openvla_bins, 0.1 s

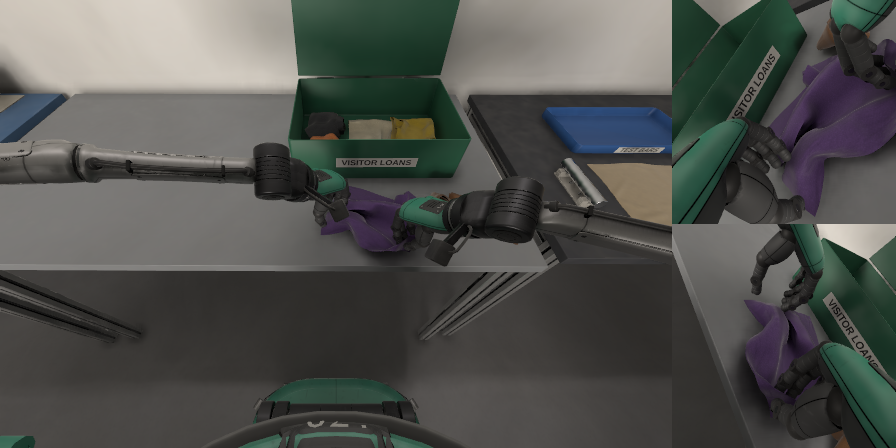R 141 38 511, -1 60 80, -59 -65 48, 0, tips 17 42 122, 21 58 125, 4 57 125, -13 53 121, -28 55 110. L -10 -22 552, 1 56 83, -61 66 -44, 40, tips 15 -19 125, 21 -74 125, 4 -74 126, -13 -75 122, -28 -77 109. Base. Head 0 46. Camera 474, 0 -59 -81

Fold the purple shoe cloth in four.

128 128 128 128 128 128 0 128 128 128 128 128 128 128 128 128 128 128 128 128 128 128 128 131 132 128 129 130 106 128 128 128 128 128 128 128 128 128 128 128 128 128 128 128 128 128 128 128 128
